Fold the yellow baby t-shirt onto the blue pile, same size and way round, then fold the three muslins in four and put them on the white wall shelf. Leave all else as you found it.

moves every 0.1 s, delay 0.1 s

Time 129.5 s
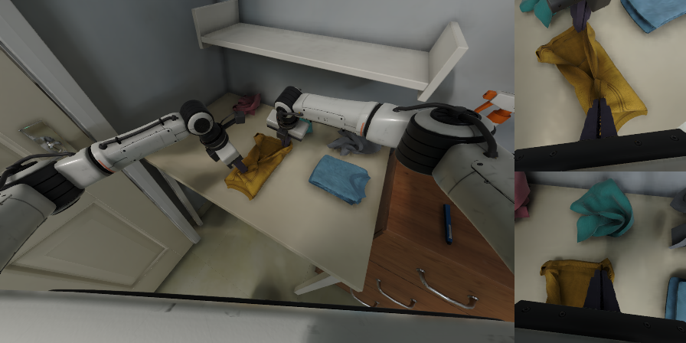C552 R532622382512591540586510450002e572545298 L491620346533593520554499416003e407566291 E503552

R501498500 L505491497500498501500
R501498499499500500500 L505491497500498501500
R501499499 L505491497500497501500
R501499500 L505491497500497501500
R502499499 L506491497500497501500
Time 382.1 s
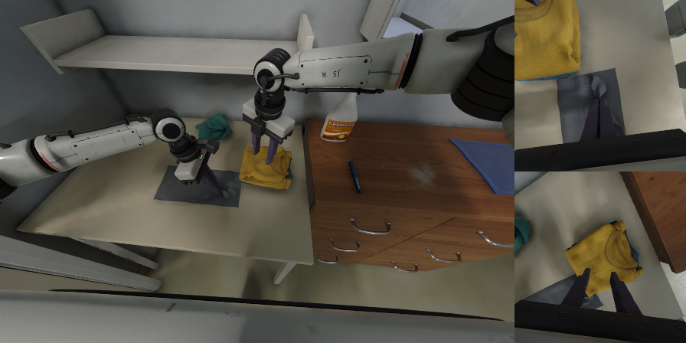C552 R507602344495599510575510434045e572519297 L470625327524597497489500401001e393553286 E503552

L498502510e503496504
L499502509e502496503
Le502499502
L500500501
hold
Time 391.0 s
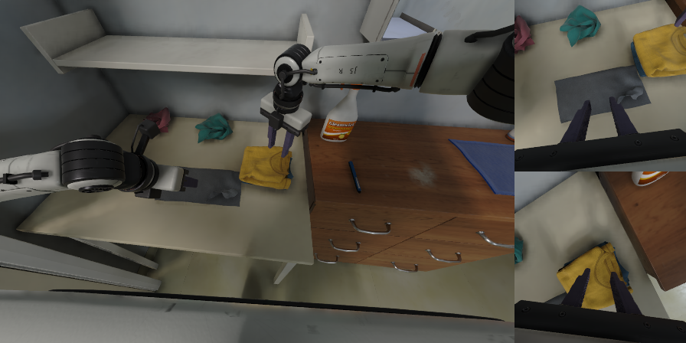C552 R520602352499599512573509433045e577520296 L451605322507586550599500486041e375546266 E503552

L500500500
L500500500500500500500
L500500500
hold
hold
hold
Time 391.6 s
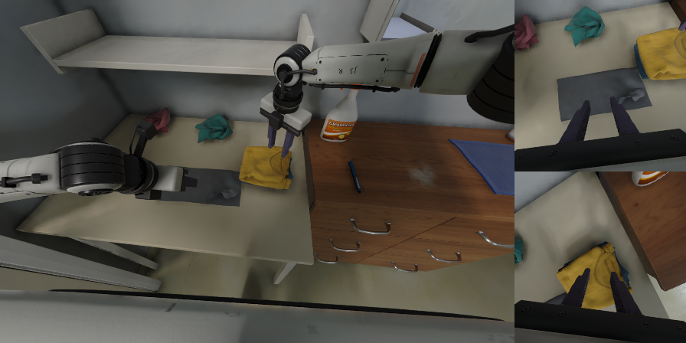C552 R520602352499599512573509433045e577520296 L451605322506586551599500489044e375545266 E503552

L501500500 B500500502
R498500500 L502500501 B500500504
R496500500 L502500501 B500500506
R496500500500499500500 L503500502500501500500 B500500508
R496500501 L504500502500502500500 B500500510
R495500501 L506500502 B500500512
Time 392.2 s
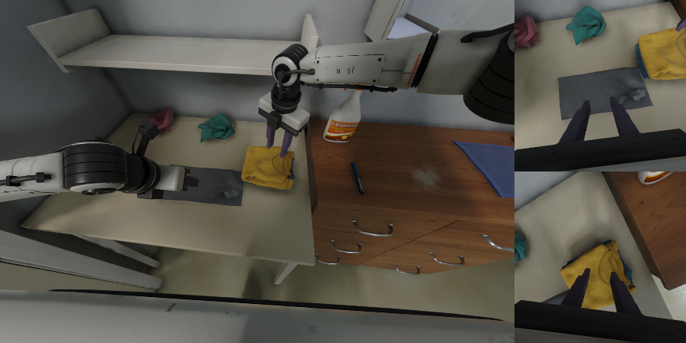C552 R519602352499599512574509433045e576520297 L452605322506586551599500488044e376546267 E503552

R495500500500499500500 L507500503500502500500 B500500514
R496500500 L509500504500502500500 B500500515
R497500501 L510500505500503500500 B500500517
R497500501500499500500 L511500505500503500500 B500500518
R496500500 L512500505500503500500 B500500519
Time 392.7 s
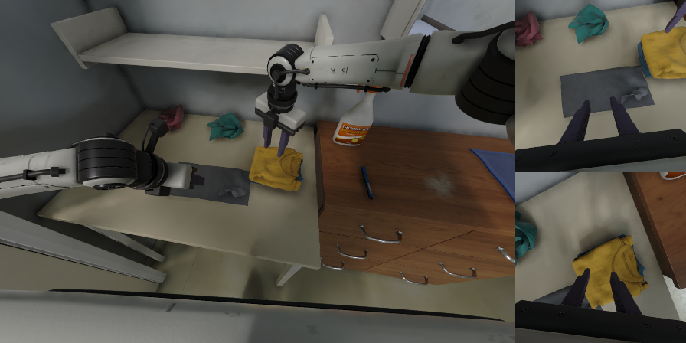C552 R517602352499599512574509434045e574520297 L456605324508586551599500484044e378547271 E503552

R497500500 L514499505500503500500 B500500520
R498500500 L515499505500504500500 B500500522
R498500500501499500500 L516500505500504499500 B500500522
R498500501 L516500506500504499500 B500500523
R499500501500500500500 L517500505500505500500 B500500523
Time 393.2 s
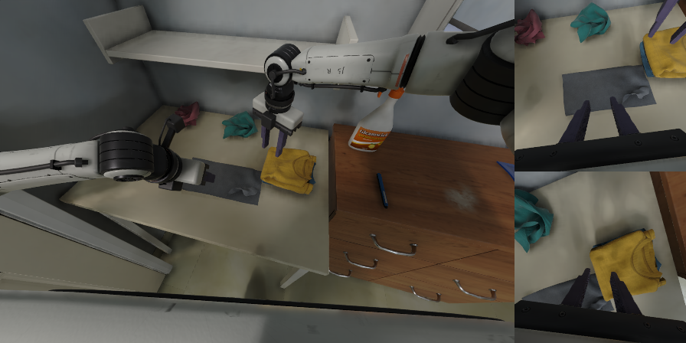C552 R515602352499599513576509435045e573520297 L464605327512586550597500478044e383548277 E503552

R499500500 L518500505501505500500 B500500523
L518500505501504500500 B500500523
L518500505500504500500 B500500523
L518500505500505500500e510498511 B500500523
L518500504500505500500 B500500522
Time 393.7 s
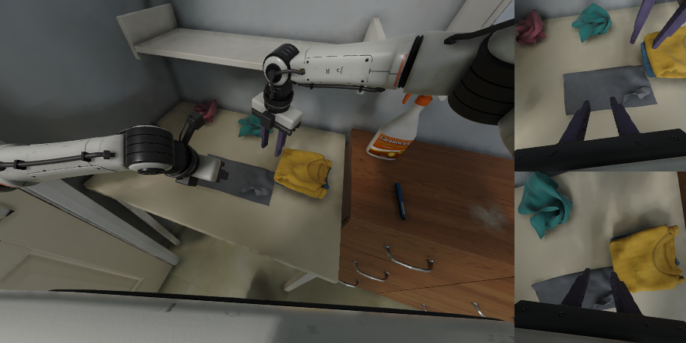C552 R515602353499599512576509435045e572520298 L473605329515586549595500470044e389550283 E503552

R501500500 L518500503500504500500 B500500521
R502500500 L518499503500504500500 B500500520
R502500500 L517499503500504500500 B500500519
R502500500 L516500502500504499500 B500500518
R502500500500501500500 L515500502500504499500 B500500517
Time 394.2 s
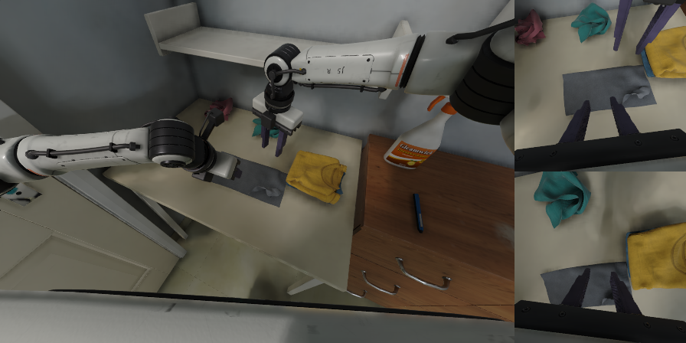C552 R515602352499599513576509435045e573520297 L484605331520586547592500461044e397550290 E503552

R503500500 L514500502500504500500 B500500515
R503500499 L514500502500503500500 B500500513
R504500499 L513500501500503500500 B500500512
R503500499500501500500 L511500500500503500500 B500500510
R503500500 L509500500500502500500 B500500508
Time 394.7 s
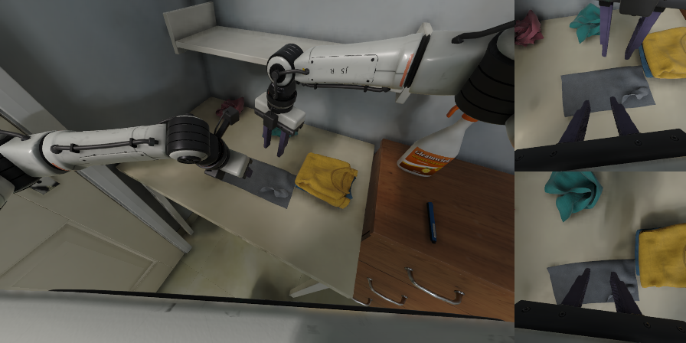C552 R517602352499599513575509435045e574520297 L492605332523586546589500455044e402551293 E503552

R504500500500501500500 L508500501500502500500 B500500506
R505500500 L507500501 B500500504
R505500499500501500500 L506500500500501500500
R504500499 L504500500500501500500
R503500500 L503500500
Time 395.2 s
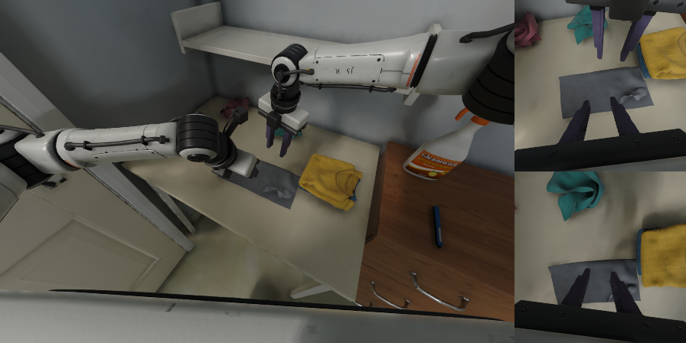C552 R519602352499599513574509433045e576520297 L496605333524586545588500452044e405551295 E503552

R502500500
R501500499500501500500
hold
L500500500500501500500
hold
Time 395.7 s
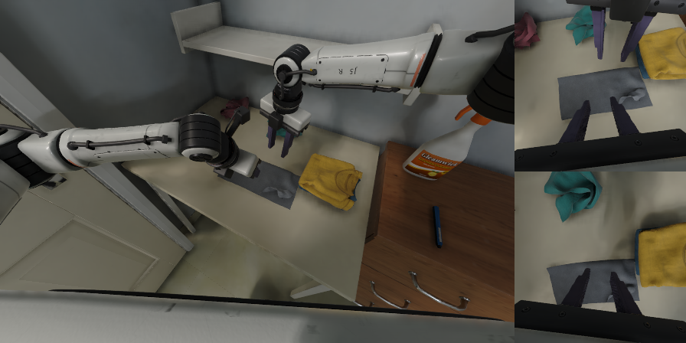C552 R520602352499599513573509432045e577519296 L497605333525586545588500452044e406551295 E503552

hold
R493506503499496499500 L502505500500499500500
R486512507499491498500 L503510499500497500500
R482517508498488497500 L503514500500496500500
R482519509498487497500 L504516500500497500500
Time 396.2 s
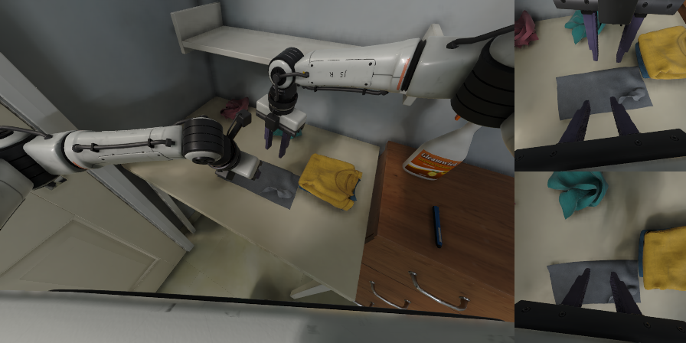C552 R517605353500599512577507437045e573522298 L498607332524586545588500453044e407553296 E503552

R485523507498486497500 L503520499500496500500
R489526505499486497500 L503522500501496500500
R494526503500489498500 L502522500501497500500
R498525501500494499500 L500521500
R500523501500498499500 L500519500
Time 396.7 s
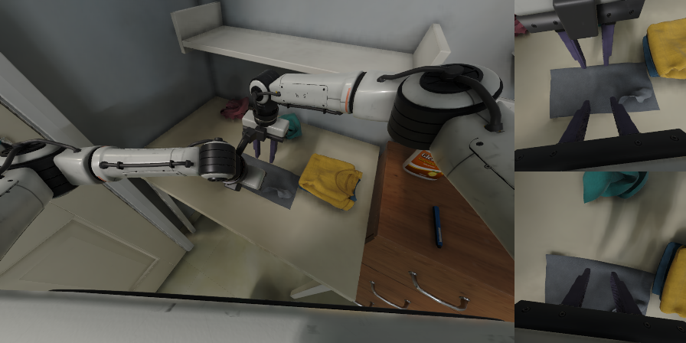C552 R510618357503600508591501458045e560533299 L500618332521586547591500459044e411559295 E503552

R500519501 L500517500
R500511500 L500509500
L500502499
L500500499
hold
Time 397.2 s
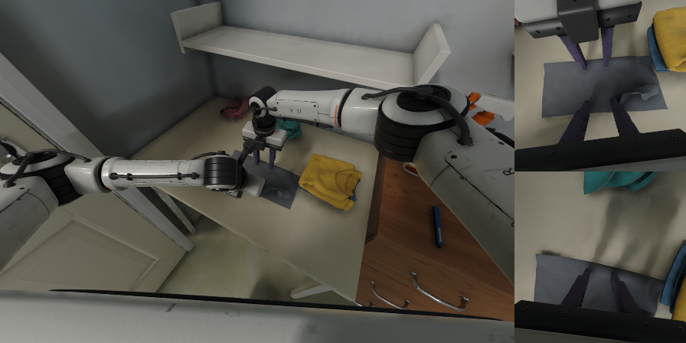C552 R510626357504600508592500460045e558538299 L499625332521586547591500459044e411563294 E503552

hold
R500502500 L500501501
R500503500
R500503501 L501502501
R500503501500500500495 L501502501500500500495
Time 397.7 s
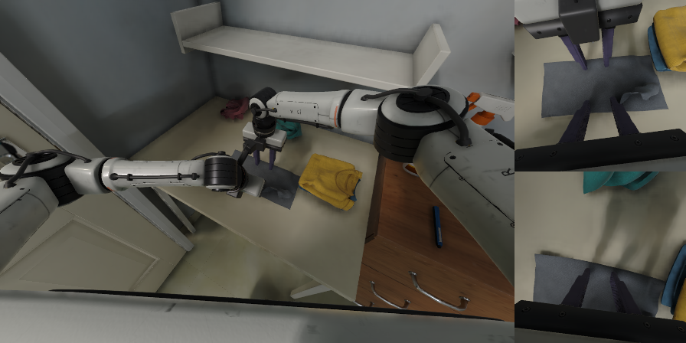C552 R510627357504600508591500460045e558538299 L499625333521586547591500459044e411563294 E503552

R500504500 L501503501
R500504500 L501503502
R500503500500500500497
R501504500 L500502501
L500502501
